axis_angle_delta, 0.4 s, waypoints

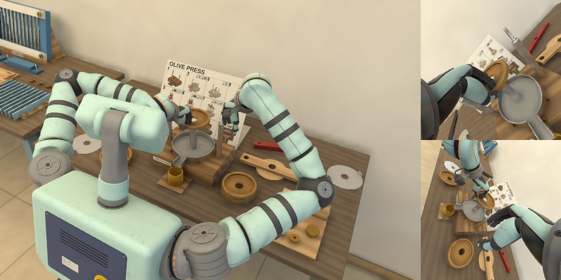R 498 -101 1118, 0 0 -100, 65 76 0, 44, tips 13 11 105, 18 68 106, 3 68 105. L 567 100 1001, 24 1 -97, -97 0 -24, 3, tips 14 -33 103, 19 -49 105, 4 -48 104. Base. Camera -274 -411 1720, 70 34 -62, 47 -88 5

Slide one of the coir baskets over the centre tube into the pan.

right position: 0.0 0.1 0.0; rotation: -0.98 -0.18 0.02 0.1; gripper: 4.5; thumb: 0.0 -0.1 0.0; index: 0.0 0.0 0.0; middle: 0.0 0.0 0.0
left position: 0.0 0.1 -0.6; rotation: 0.25 -0.24 -0.94 4.0; gripper: 0.0; thumb: 0.1 -1.8 -0.8; index: -0.1 0.9 -0.3; middle: 0.1 0.9 -0.4
base: 0.0 0.0 0.0
